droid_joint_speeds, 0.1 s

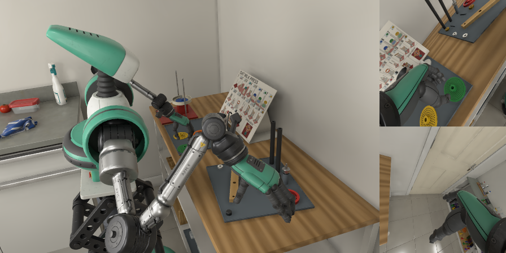R joints -6 62 58 117 53 -110 28, 334 -560 326, -1 0 -100, 77 -64 0, 96, tips 15 -12 123, 21 106 124, 4 106 125, -13 107 122, -28 104 102. L joints 31 104 -57 137 52 -25 35, 352 296 68, 0 1 -100, -91 41 0, 35, tips 15 -22 124, 21 -72 126, 4 -72 126, -12 -72 122, -28 -74 109. Torso joints 267. Base. Camera 58 -1062 816, 21 87 -44, 96 -28 -8

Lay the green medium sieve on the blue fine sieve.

[0.00, 0.00, -0.01, 0.00, 0.00, 0.00, 0.00, 0.00, 0.000, 0.000, 0.000, 0.000, 0.000, 0.000, 0.000, 0.000, 0.000, 0.000, 0.000, 0.000, 0.000, 0.000, 0.000, 0.00, -0.16, -0.01, 0.01, -0.16, -0.14, 0.10, 0.63, 0.000, 0.000, 0.000, 0.000, 0.000, 0.000, 0.000, 0.000, 0.000, 0.000, 0.000, 0.000, 0.000, 0.000, 0.000, 0.000, 0.000, 0.000, 0.00]
